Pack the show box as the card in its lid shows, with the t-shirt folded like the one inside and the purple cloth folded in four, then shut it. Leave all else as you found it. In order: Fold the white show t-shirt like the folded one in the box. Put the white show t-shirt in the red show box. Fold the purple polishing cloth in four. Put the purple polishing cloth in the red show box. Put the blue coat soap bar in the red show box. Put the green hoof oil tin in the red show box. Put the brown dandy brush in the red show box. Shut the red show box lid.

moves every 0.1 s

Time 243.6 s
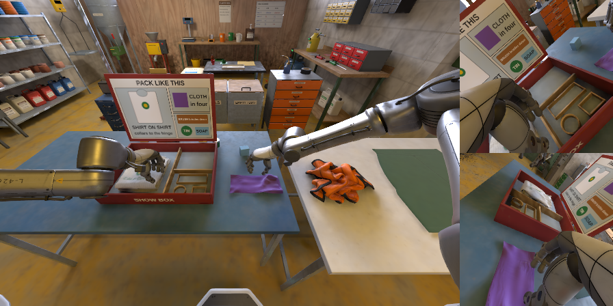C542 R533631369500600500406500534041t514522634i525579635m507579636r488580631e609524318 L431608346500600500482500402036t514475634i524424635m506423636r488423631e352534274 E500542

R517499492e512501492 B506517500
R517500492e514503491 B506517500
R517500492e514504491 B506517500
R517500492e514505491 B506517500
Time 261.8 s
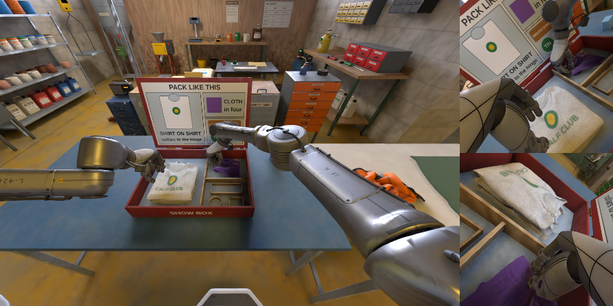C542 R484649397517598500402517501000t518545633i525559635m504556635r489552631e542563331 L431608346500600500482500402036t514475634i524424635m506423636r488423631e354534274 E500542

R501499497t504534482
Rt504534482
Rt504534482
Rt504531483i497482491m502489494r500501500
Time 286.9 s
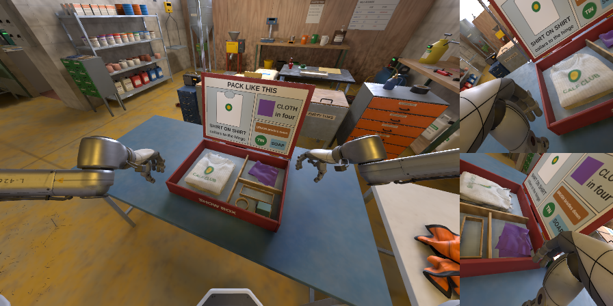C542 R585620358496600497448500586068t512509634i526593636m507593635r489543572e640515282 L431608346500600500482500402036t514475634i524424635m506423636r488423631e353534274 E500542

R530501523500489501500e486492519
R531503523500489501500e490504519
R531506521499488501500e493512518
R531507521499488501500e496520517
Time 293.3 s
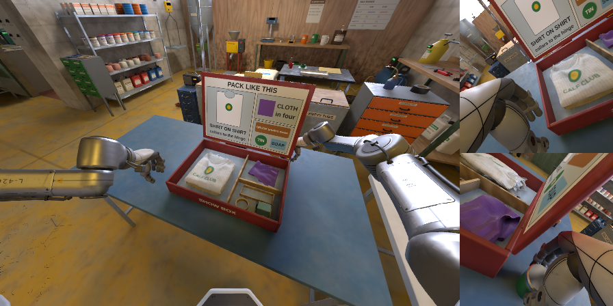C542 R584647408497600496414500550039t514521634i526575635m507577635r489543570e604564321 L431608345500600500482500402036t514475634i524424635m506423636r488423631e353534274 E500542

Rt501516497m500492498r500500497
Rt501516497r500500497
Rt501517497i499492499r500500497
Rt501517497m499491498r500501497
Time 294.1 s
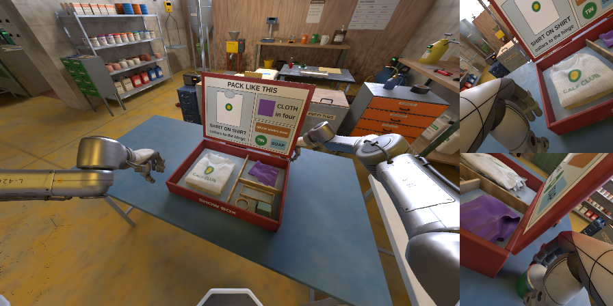C542 R584647408497600496414500550038t514522634i526575635m506577635r489545562e604564321 L431608346500600500482500402036t514475634i524424635m506423636r488423631e353534274 E500542

Rt501519496
Rt501520496r500502499
Rt501520496
Rt501520496
Rt501521495m500489496
Rt502521495i498490497
Rt502522495
Rt502522495
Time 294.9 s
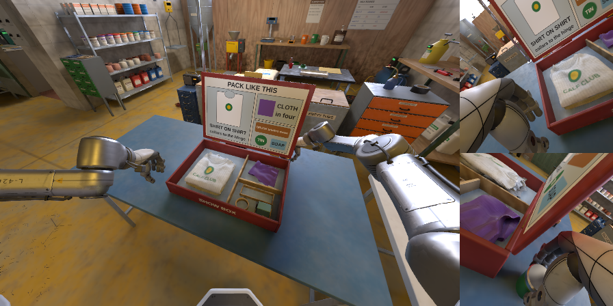C542 R584647408497600496414500550038t514522634i525575635m507577635r489547560e604564321 L431608345500600500482500402036t514475634i524424635m506423636r488423631e353534274 E500542

R500497498t502522495
R502490497t502522495
R504483496t502522495
R511481493t502522495
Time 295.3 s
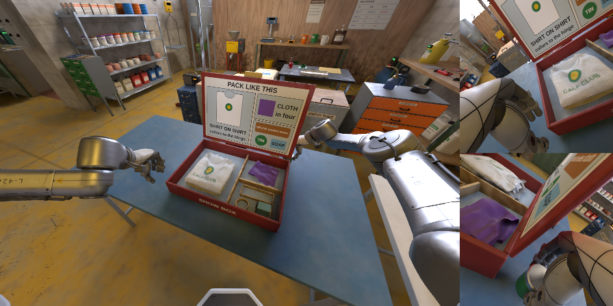C542 R585643407498600496414500550038t514522634i525575635m507577635r489547560e606561320 L431608345500600500482500402036t514475634i524424635m506423636r488423631e353534273 E500542

R519483489t502522495
R527486485500501500500t501522495
R531489483t501522495
R530489482500502500500t501522495
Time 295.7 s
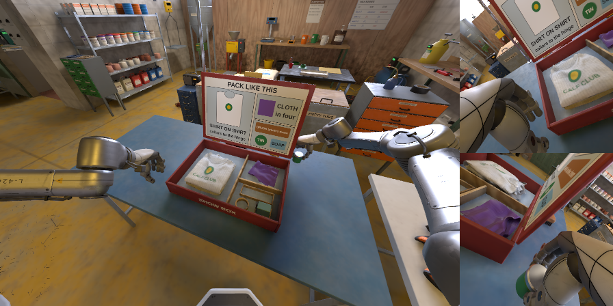C542 R596638402498600497414500551038t514522634i525575635m507577635r489547560e615554316 L431608345500600500482500402036t514475634i524424635m506423636r488423631e353534274 E500542

R526487480500502500500t501522495e520483487
R521484476500503500500t501522495
R517482472500504500500t501522495
R512483468500504500500t501522495
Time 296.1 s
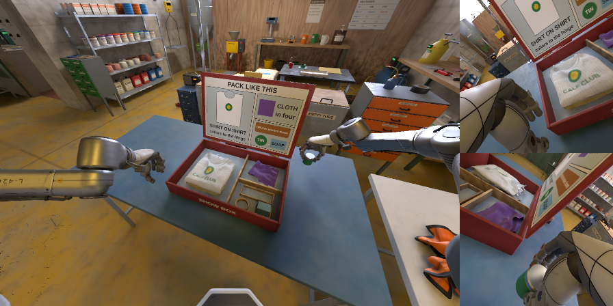C542 R604633394498600497416500555038t514522634i525575635m507577635r489547560e626544307 L431608345500600500482500402036t514475634i524424635m506423636r488423631e353534274 E500542

R506483467499504501500t501522495
R498485469499505501500t501522495
R491487472499505500500t501522495
R485488474500505500500t501522495
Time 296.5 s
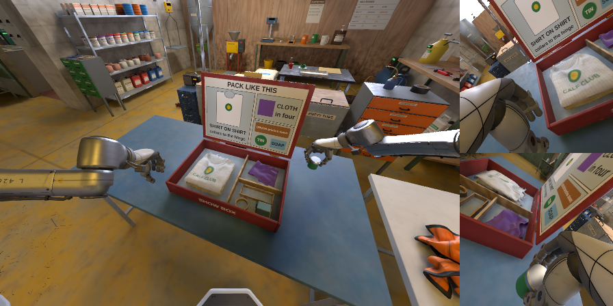C542 R603627380498600497421500561038t514522634i525575635m507577635r489547560e635534296 L431608346500600500482500402036t514475634i524424635m506423636r488423631e353534274 E500542

R482488474500505500500t501522495i499491498
R479488473500505500500t501522495
R476489473499505501500t501522495
R474490474499504501500t501522495
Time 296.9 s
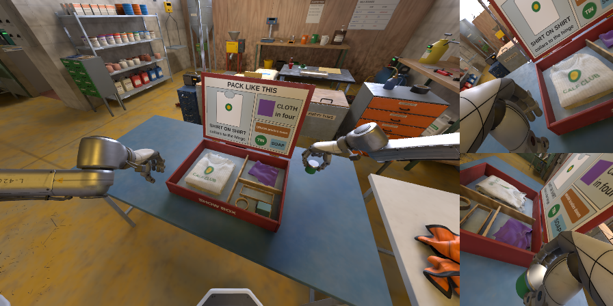C542 R594623369497600497426500567038t514522634i526575635m507577635r489547560e639526288 L431608346500600500482500402036t514475634i524424635m506423636r488423631e353534274 E500542

R474492475500505500500t501522495
R474494476500505500500t501522495
R474496478499505501500t501522495
R475498480499504501500t501522495
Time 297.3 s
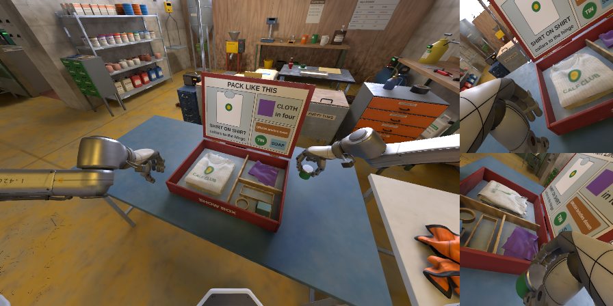C542 R583621360496600497431500572038t514522634i526575635m507577635r489547560e639520285 L431608346500600500482500402036t514475634i524424635m506423636r488423631e353534274 E500542

R474499481499503500500t501522495
R472499483500503500500t501522495
R470499485500503500500t501522495
R469499486500503500500t501522495
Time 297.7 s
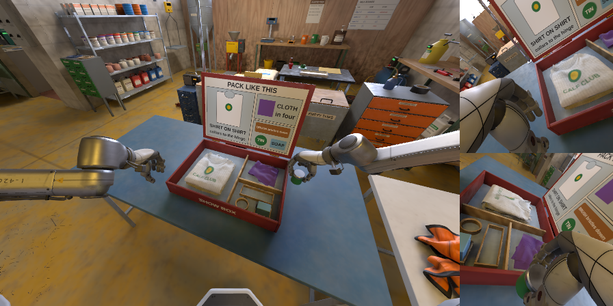C542 R571621354496600497434500575038t514522634i526575635m507577635r489547560e636515288 L431608346500600500482500402036t514475634i524424635m506423636r488423631e353534274 E500542

R468499487500503500500t501522495
R467499487500503500500t501522495
R466500488500504500500t501522495
R466500489500504500500t501522495
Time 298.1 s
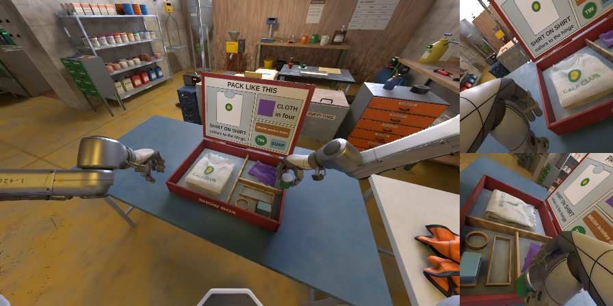C542 R557621349496600497439500579038t514522634i526575635m507577635r489547560e628510296 L431608346500600500482500402036t514475634i524424635m506423636r488423631e353534274 E500542

R465500490500503500500t501522495
R466500490500503500500t501522495e478500522
R466499490500503500500t501522495e482505519
R467500490500503500500t501522495e485510518
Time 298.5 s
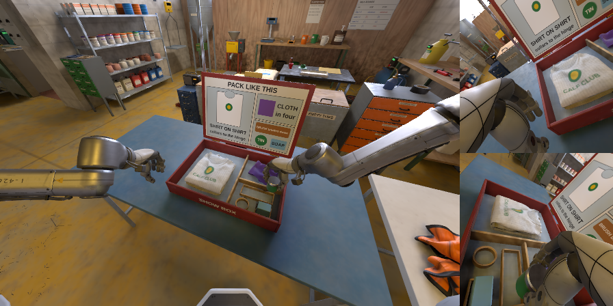C542 R543621345497600497442500582038t514522634i526575635m507577635r489547560e620508305 L431608346500600500482500402036t514475634i524424635m506423636r488423631e353534274 E500542

R468500491501504500500t501522495e487514518
R469502491501504500500t501522495e488518518
R470503491500503501500t501522495e488522517
R470507491500502501500t501522495e487525518
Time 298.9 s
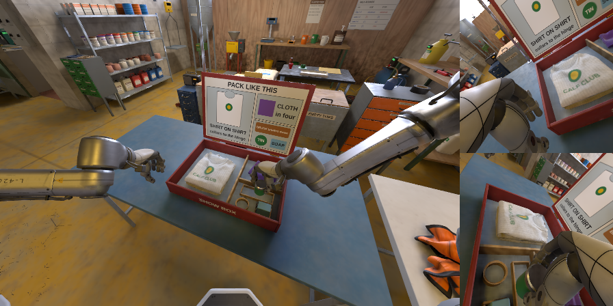C542 R530623342496600497447500584038t514522634i526575635m507577635r489547560e614515312 L431608346500600500482500402036t514475634i524424635m506423636r488423631e353534274 E500542

R471511491501502500500t501522495
R472515491501502500500t501522495
R473517493500502501500t501522495
R477515494500502501500t501522495
